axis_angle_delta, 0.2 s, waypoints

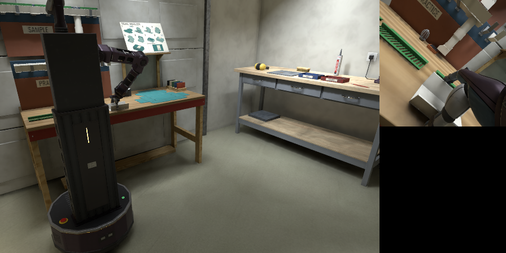R 340 -350 773, 26 0 -97, 97 0 26, 81, tips 13 -10 103, 20 89 104, 5 89 105, -8 34 55, -18 33 50. Base. Camera -1459 298 1301, 74 -57 -36, -61 -80 1

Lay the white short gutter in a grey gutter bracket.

position: 0.0 0.0 0.0; gripper: 7.1; thumb: 0.0 1.1 0.2; index: 0.0 -0.5 0.1; middle: 0.0 -0.5 0.0; ring: 0.0 0.0 0.0; little: 0.0 0.0 0.0
base: 0.0 0.0 0.0
